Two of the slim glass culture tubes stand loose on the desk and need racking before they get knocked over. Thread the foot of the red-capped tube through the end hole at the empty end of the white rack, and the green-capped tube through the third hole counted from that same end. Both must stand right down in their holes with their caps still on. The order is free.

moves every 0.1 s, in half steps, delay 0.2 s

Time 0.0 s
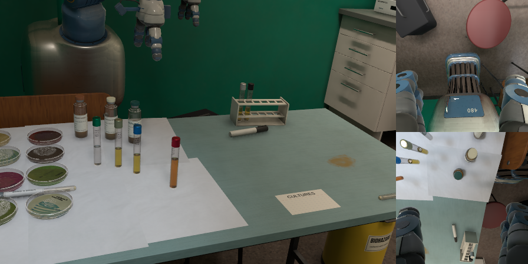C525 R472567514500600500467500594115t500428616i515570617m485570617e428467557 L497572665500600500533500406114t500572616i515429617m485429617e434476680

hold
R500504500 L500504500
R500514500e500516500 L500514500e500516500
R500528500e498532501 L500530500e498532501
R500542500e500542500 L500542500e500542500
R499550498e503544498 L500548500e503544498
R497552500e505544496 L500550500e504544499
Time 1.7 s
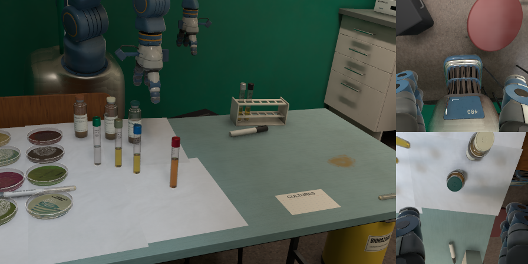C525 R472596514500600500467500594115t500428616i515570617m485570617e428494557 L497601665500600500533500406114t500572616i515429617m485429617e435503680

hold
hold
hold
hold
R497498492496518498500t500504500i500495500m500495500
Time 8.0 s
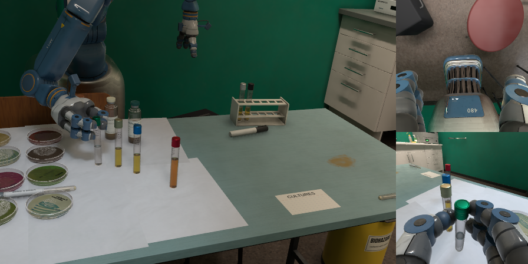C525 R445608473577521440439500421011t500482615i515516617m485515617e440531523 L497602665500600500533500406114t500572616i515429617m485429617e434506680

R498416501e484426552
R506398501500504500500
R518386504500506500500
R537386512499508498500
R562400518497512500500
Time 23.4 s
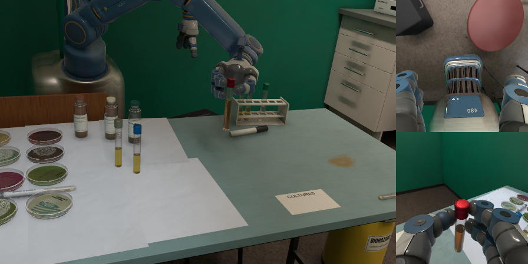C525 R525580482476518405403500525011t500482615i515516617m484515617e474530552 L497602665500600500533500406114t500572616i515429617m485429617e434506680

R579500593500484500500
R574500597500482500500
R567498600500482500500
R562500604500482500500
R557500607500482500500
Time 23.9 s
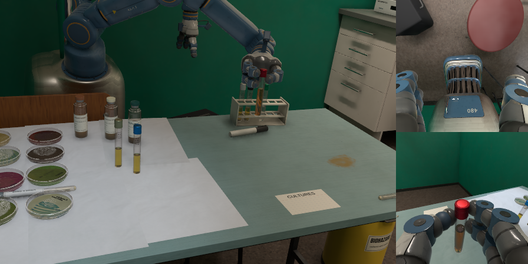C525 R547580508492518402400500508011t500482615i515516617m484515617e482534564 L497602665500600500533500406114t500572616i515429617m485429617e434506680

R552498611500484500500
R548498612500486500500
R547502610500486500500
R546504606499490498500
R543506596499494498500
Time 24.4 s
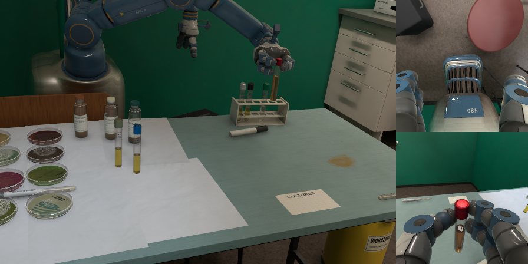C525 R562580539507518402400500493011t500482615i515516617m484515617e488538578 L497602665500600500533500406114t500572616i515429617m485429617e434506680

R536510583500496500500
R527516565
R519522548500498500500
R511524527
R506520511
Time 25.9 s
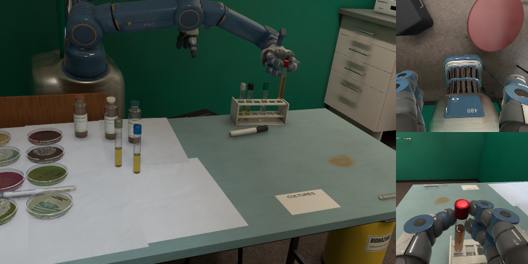C525 R573588564512520403401499488011t500482615i515516617m484515617e495556597 L497602665500600500533500406114t500572616i515429617m485429617e434506680

R499510498
R500510500
R500510500
R500510500
R500510500i500487492m501487491
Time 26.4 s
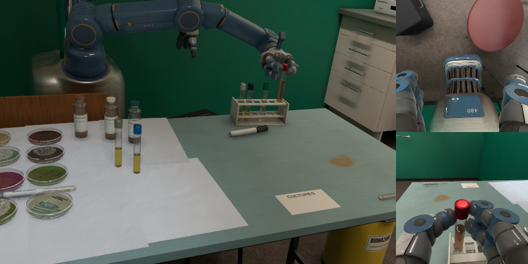C525 R573591564512521403401499488011t500482615i515516617m484515617e495557597 L497602665500600500533500406114t500572616i515429617m485429617e434506680

R498512501
R498510501
R499510498
R499510498
R500510500
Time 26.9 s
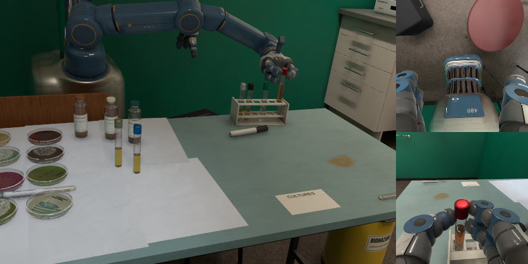C525 R572595564512521403401499488011t500482615i516516617m485515616e495559597 L497602665500600500533500406114t500572616i515429617m485429617e434506680

R500510500
R498510501
R498510501
R500510500
R499510498
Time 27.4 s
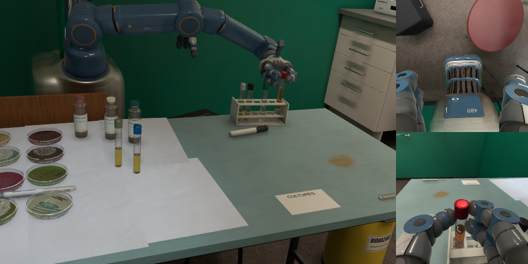C525 R572598564512521403401499488011t500482615i516516617m485515616e495561597 L497602665500600500533500406114t500572616i515429617m485429617e434506680

R499510498
R500510500
R500510500
R497510500
R499510498
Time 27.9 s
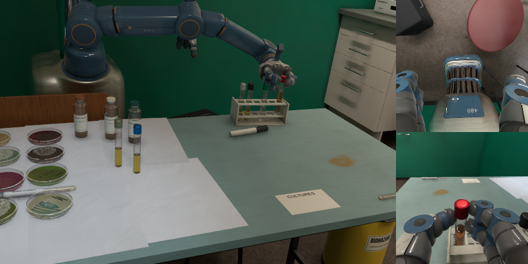C525 R573601564512521403401499488011t500482615i516516617m485515616e496564598 L497602665500600500533500406114t500572616i515429617m485429617e434506680

R500510500
R500510500
R498510501
R497510500
R499510498
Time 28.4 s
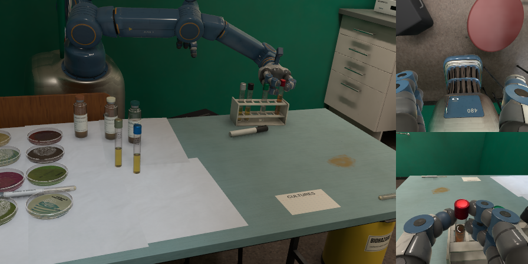C525 R573604564512521403401499488011t500482615i516516617m485515616e496566598 L497602665500600500533500406114t500572616i515429617m485429617e434506680

R500510500
R500508500t500512493i500491496m501490495
Rt500504498i500497499m500497499
R500502500t500499500i500501500m500501500
Rt500499500
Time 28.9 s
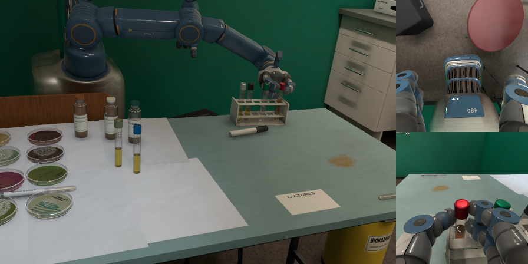C525 R573607564512521403401499488011t500482615i516516617m485515617e496568598 L497602665500600500533500406114t500572616i515429617m485429617e434506680

Rt500498499i500501499m500502499
Rt500498499i500502499m500502499
hold
hold
Ri500502500m500502500
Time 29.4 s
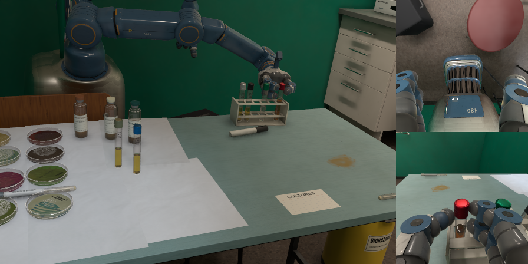C525 R573607564512521403401499488016t500479615i516518617m485518616e496569598 L497602665500600500533500406114t500572616i515429617m485429617e434506680

Rt500499501i500502501m500503501
hold
Ri499502501
hold
R498496504
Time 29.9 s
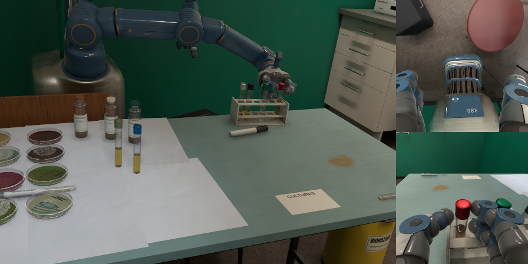C525 R573607564512521403401499488021t500477615i516521617m485520617e496569598 L497602665500600500533500406114t500572616i515429617m485429617e434506680

R496484518
R495468536m500501500
R493446553
R492428562t500496500i500504500m500504500
R493424556t500491500i500509500m500510500
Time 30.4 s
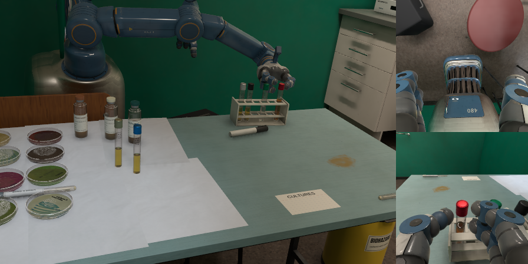C525 R572602570512521403401499488022t500477616i515522617m485521617e496567600 L497602665500600500533500406114t500572616i515429617m485429617e434506680

R493434543t500486500i500514500m500515500
R496454528t500484500i500516500m500516500
R499470518
R499484508
Rm500504500
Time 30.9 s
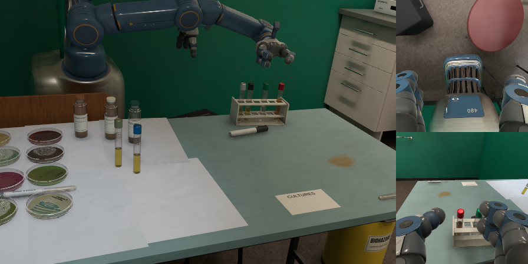C525 R570586582512521403401499488049t500463616i515535617m485535617e494558607 L497602665500600500533500406114t500572616i515429617m485429617e434506680

hold
hold
hold
hold
hold
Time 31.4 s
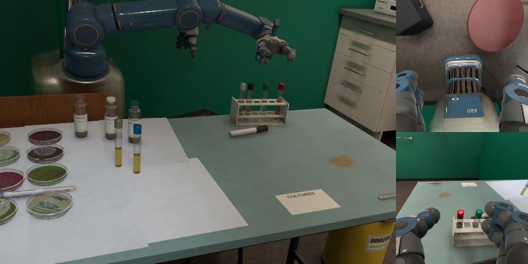C525 R570584583512521403401499488059t500458616i515540617m485540617e493558608 L497602665500600500533500406114t500572616i515429617m485429617e434506680

hold
hold
hold
hold
hold
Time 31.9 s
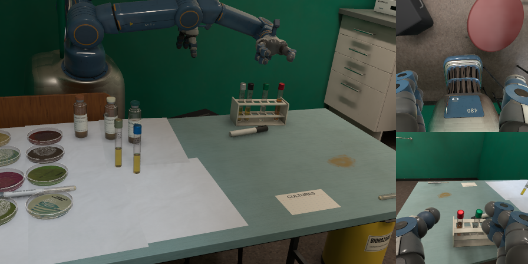C525 R570584583512521403401499488060t500458616i515540617m485540617e493558608 L497602665500600500533500406114t500572616i515429617m485429617e434506680

done
